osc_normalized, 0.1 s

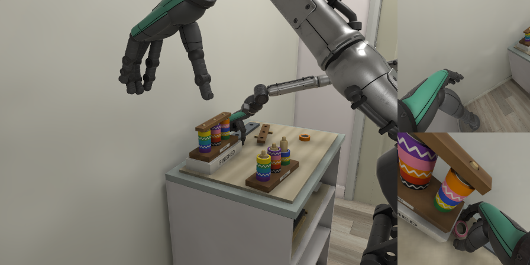R 671 -251 32, 0 0 -100, 100 6 0, 55, tips 15 10 125, 24 80 125, 6 80 126, -10 40 66, -21 39 60. L 406 436 422, 0 0 -100, -100 0 0, 96, tips 15 12 123, 21 -106 124, 4 -106 125, -13 -107 122, -28 -104 102. Base. Camera 105 811 532, 53 -77 -36, -83 -55 -5

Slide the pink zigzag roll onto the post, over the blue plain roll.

[-0.001, -0.002, -0.005, 0.000, 0.000, 0.000, 0.02, 0.000, 0.008, 0.000, 0.000, -0.010, 0.000, 0.000, -0.013, 0.000, 0.000, 0.000, 0.000, 0.000, 0.000, 0.000, 0.000, 0.000, 0.000, 0.000, 0.000, 0.000, -1.00, 0.000, 0.000, 0.000, 0.000, 0.000, 0.000, 0.000, 0.000, 0.000, 0.000, 0.000, 0.000, 0.000, 0.000, 0.000, 0.000, 0.000, 0.000]
